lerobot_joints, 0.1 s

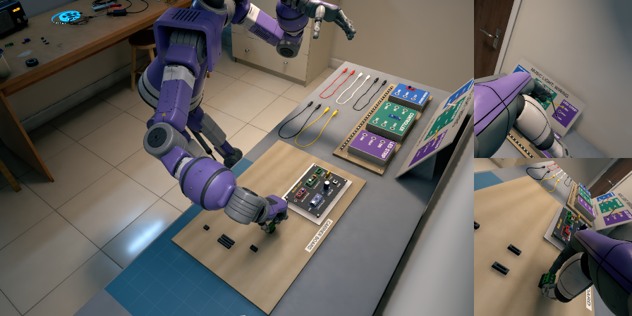R joints 23 62 15 69 99 -86 -92, 388 -519 35, 10 -1 -99, 44 90 3, 9, tips 15 29 125, 15 63 126, 6 43 74, -10 40 66. L joints 73 16 -25 139 28 -102 100, 475 2 364, 34 -81 -48, -92 -38 0, 96, tips 15 12 123, 21 -106 124, 4 -106 125, -13 -107 122. Torso joints 434. Base. Camera 477 -1101 864, -21 69 -70, 96 26 -4
{"right_j1.pos": 23.0, "right_j2.pos": 62.4, "right_j3.pos": 15.0, "right_j4.pos": 69.4, "right_j5.pos": 99.0, "right_j6.pos": -85.5, "right_j7.pos": -92.3, "right_grip.pos": 9, "right_thumb_x.pos": 15.3, "right_thumb_y.pos": 29.3, "right_thumb_z.pos": 124.6, "right_index_x.pos": 15.3, "right_index_y.pos": 63.4, "right_index_z.pos": 125.9, "right_middle_x.pos": 6.2, "right_middle_y.pos": 43.5, "right_middle_z.pos": 74.4, "right_ring_x.pos": -9.7, "right_ring_y.pos": 40.5, "right_ring_z.pos": 66.3, "left_j1.pos": 72.9, "left_j2.pos": 15.7, "left_j3.pos": -24.8, "left_j4.pos": 139.3, "left_j5.pos": 28.1, "left_j6.pos": -102.2, "left_j7.pos": 99.7, "left_grip.pos": 100, "left_thumb_x.pos": 15.0, "left_thumb_y.pos": 12.0, "left_thumb_z.pos": 123.1, "left_index_x.pos": 21.1, "left_index_y.pos": -105.6, "left_index_z.pos": 124.2, "left_middle_x.pos": 3.9, "left_middle_y.pos": -106.2, "left_middle_z.pos": 125.3, "left_ring_x.pos": -12.6, "left_ring_y.pos": -106.9, "left_ring_z.pos": 121.5, "t1.pos": 433.6, "forward.pos": 0.0, "left.pos": 0.0, "turn_left.pos": 0.0}

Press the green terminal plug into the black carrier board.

{"right_j1.pos": 23.0, "right_j2.pos": 62.4, "right_j3.pos": 15.0, "right_j4.pos": 69.4, "right_j5.pos": 99.0, "right_j6.pos": -85.5, "right_j7.pos": -92.3, "right_grip.pos": 0, "right_thumb_x.pos": 15.2, "right_thumb_y.pos": 32.1, "right_thumb_z.pos": 124.5, "right_index_x.pos": 15.7, "right_index_y.pos": 58.8, "right_index_z.pos": 125.9, "right_middle_x.pos": 5.8, "right_middle_y.pos": 43.5, "right_middle_z.pos": 74.4, "right_ring_x.pos": -9.7, "right_ring_y.pos": 40.4, "right_ring_z.pos": 66.6, "left_j1.pos": 72.9, "left_j2.pos": 15.7, "left_j3.pos": -24.8, "left_j4.pos": 139.4, "left_j5.pos": 28.1, "left_j6.pos": -102.2, "left_j7.pos": 99.7, "left_grip.pos": 100, "left_thumb_x.pos": 15.0, "left_thumb_y.pos": 12.0, "left_thumb_z.pos": 123.1, "left_index_x.pos": 21.1, "left_index_y.pos": -105.6, "left_index_z.pos": 124.2, "left_middle_x.pos": 3.9, "left_middle_y.pos": -106.2, "left_middle_z.pos": 125.3, "left_ring_x.pos": -12.6, "left_ring_y.pos": -106.9, "left_ring_z.pos": 121.5, "t1.pos": 433.6, "forward.pos": 0.0, "left.pos": 0.0, "turn_left.pos": 0.0}
